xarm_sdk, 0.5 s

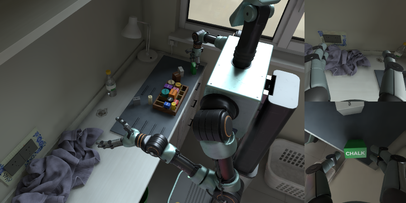R 366 -673 96, 0 1 -100, 60 -80 -1, 70, tips 0 -44 146, 12 43 147, -12 44 147. L 481 246 354, 98 0 -19, 0 -100 0, 126, tips 0 75 145, 12 -74 147, -12 -74 147. Base. Camera 48 699 1210, 29 -60 -74, -90 -43 -1
right.set_servo_cartesian([365.6, -673.2, 95.8, -179.6, -0.3, 37.1])
right.set_gripper_position(474)
right.move_thumb(0.0, -44.1, 145.7)
right.move_index(11.5, 43.1, 146.6)
right.move_middle(-11.5, 43.6, 146.8)
left.set_servo_cartesian([481.3, 246.5, 353.6, 179.6, -78.9, 0.3])
left.set_gripper_position(850)
left.move_thumb(0.0, 75.1, 145.4)
left.move_index(11.5, -74.1, 146.5)
left.move_middle(-11.5, -74.1, 146.5)
base.move(0.0, 0.0, 0.0)

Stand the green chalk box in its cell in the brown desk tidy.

right.set_servo_cartesian([366.1, -673.2, 81.1, -179.8, -0.2, 37.1])
right.set_gripper_position(367)
right.move_thumb(0.0, -35.9, 145.7)
right.move_index(11.5, 34.2, 146.6)
right.move_middle(-11.5, 34.7, 146.8)
left.set_servo_cartesian([481.7, 246.5, 353.5, 179.9, -78.9, -0.1])
